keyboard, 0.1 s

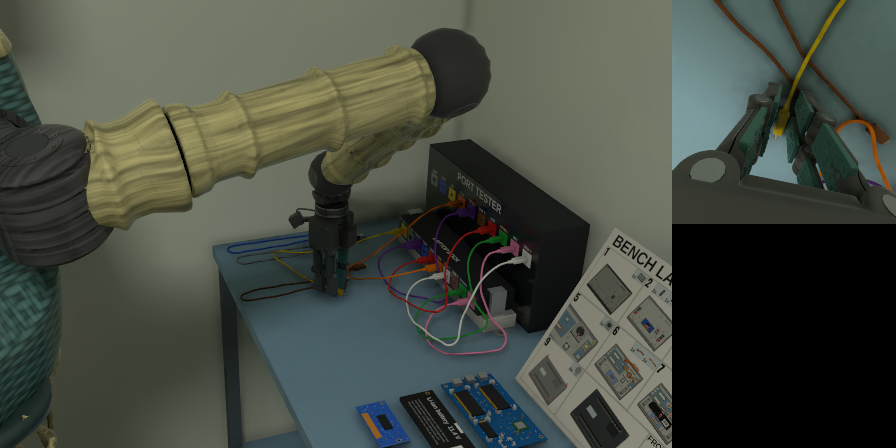R 2 840 1413, -1 100 0, 56 1 83, 18. Base. Camera 862, 1 45 89, 100 -2 0

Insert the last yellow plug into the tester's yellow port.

> x18
